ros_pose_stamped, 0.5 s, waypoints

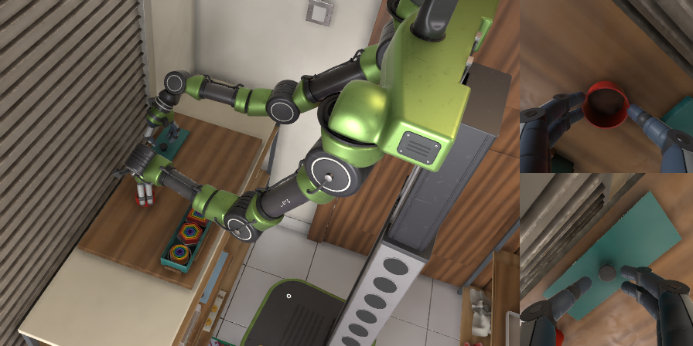R 711 -93 919, -1 -3 -100, -50 -86 3, 36, tips 0 -27 145, 12 26 146, -12 26 146. L 646 107 894, -1 1 -100, 65 -76 -2, 53, tips 0 35 145, 12 -35 146, -12 -35 147. Base. Camera 6 901 2162, 22 -62 -75, -89 -44 11
right_pose: {position: {x: 0.7109, y: -0.0934, z: 0.9191}, orientation: {x: 0.965, y: -0.260, z: -0.002, w: 0.014}}
right_gripper: {position: 0.0363}
right_thumb: {thumb_x: 0.0000, thumb_y: -0.0275, thumb_z: 0.1452}
right_index: {index_x: 0.0115, index_y: 0.0257, index_z: 0.1462}
right_middle: {middle_x: -0.0115, middle_y: 0.0262, middle_z: 0.1465}
left_pose: {position: {x: 0.6457, y: 0.1074, z: 0.8936}, orientation: {x: -0.938, y: -0.347, z: 0.003, w: 0.007}}
left_gripper: {position: 0.0528}
left_thumb: {thumb_x: 0.0000, thumb_y: 0.0352, thumb_z: 0.1452}
left_index: {index_x: 0.0115, index_y: -0.0346, index_z: 0.1463}
left_middle: {middle_x: -0.0115, middle_y: -0.0348, middle_z: 0.1467}
base: {forward: 0.0000, left: 0.0000, turn_left: 0.000}

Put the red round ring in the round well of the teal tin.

right_pose: {position: {x: 0.7111, y: -0.0930, z: 0.9193}, orientation: {x: 0.965, y: -0.260, z: -0.002, w: 0.014}}
right_index: {index_x: 0.0115, index_y: 0.0253, index_z: 0.1462}
right_middle: {middle_x: -0.0115, middle_y: 0.0267, middle_z: 0.1465}
left_pose: {position: {x: 0.6430, y: 0.1091, z: 0.9275}, orientation: {x: -0.937, y: -0.349, z: 0.003, w: 0.007}}
left_gripper: {position: 0.0378}
left_thumb: {thumb_x: 0.0000, thumb_y: 0.0267, thumb_z: 0.1438}
left_index: {index_x: 0.0115, index_y: -0.0281, index_z: 0.1456}
left_middle: {middle_x: -0.0115, middle_y: -0.0268, middle_z: 0.1457}
